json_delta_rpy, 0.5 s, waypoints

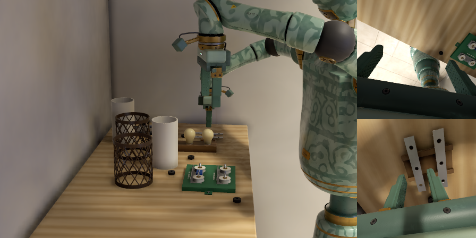R 334 -572 962, 0 -1 -100, 26 97 -1, 36. L 517 253 1280, 0 0 -100, 0 -100 0, 110. Base. Camera 802 1509 1593, -15 -95 -28, -99 16 0

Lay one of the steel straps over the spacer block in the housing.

{"right": {"position": {"x": 0.2, "y": 1.2, "z": -37.6}, "rotation": {"roll": 0.0, "pitch": 0.1, "yaw": 0.0}}, "left": {"position": {"x": 0.2, "y": 0.0, "z": -0.2}}, "base": {"forward": 0.0, "left": -0.1, "turn_left": 0.0}}
